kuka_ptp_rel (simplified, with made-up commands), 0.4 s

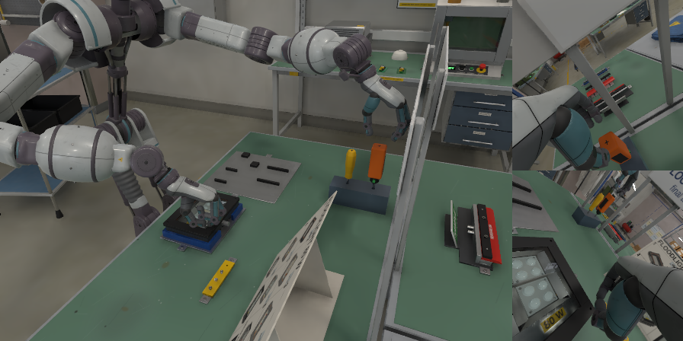R joints 55 71 -61 110 46 -38 16, 660 -374 878, 18 -14 -97, 85 51 8, 0, tips 24 51 132, 27 72 135, 9 56 81. L joints 93 8 -59 43 38 -68 38, 1026 52 1073, 1 0 -100, -99 -10 -1, 52, tips 21 -22 153, 33 -94 155, 9 -94 154. Torso joints 524. Base. Camera 1210 -995 1550, -44 73 -51, 87 50 -3

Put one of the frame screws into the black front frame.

R: PTP_REL {A1 2.53, A2 2.17, A3 -4.27, A4 -5.62, A5 34.66, A6 12.75, A7 -33.82}
L: GRIP(52.4)
